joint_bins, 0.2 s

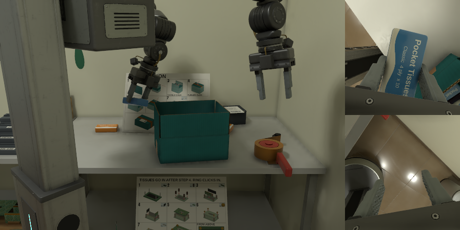R joints 106 47 -125 130 -76 -10 -18, 398 -371 317, 3 -19 -98, 14 -97 19, 63. L joints 87 8 -121 117 -71 5 98, 307 152 222, -31 23 -92, 93 -11 -34, 52. Torso joints 932. Base. Camera -384 -771 517, 66 69 -30, 72 -69 -1

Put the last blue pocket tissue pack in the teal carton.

129 128 128 129 127 129 128 146 147 99 119 102 131 141 92 88 126 128 128 128
